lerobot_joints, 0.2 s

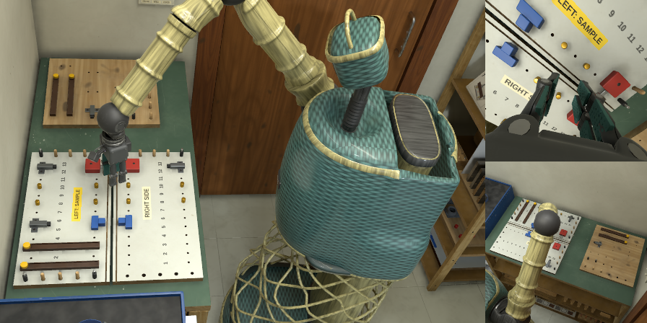R joints 142 1 26 106 -26 -42 8, 694 -6 92, 0 0 -100, 54 -84 0, 36. Torso joints 578. Base. Camera 479 1202 1472, -9 -69 -72, -99 -1 14
{"j1.pos": 142.0, "j2.pos": 1.3, "j3.pos": 26.3, "j4.pos": 105.8, "j5.pos": -25.5, "j6.pos": -42.2, "j7.pos": 7.6, "grip.pos": 32, "t1.pos": 578.4, "forward.pos": 0.0, "left.pos": 0.0, "turn_left.pos": 0.0}

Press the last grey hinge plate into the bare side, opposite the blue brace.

{"j1.pos": 140.6, "j2.pos": 6.7, "j3.pos": 25.5, "j4.pos": 105.3, "j5.pos": -30.7, "j6.pos": -44.0, "j7.pos": -1.9, "grip.pos": 32, "t1.pos": 578.2, "forward.pos": 0.0, "left.pos": 0.0, "turn_left.pos": 0.0}
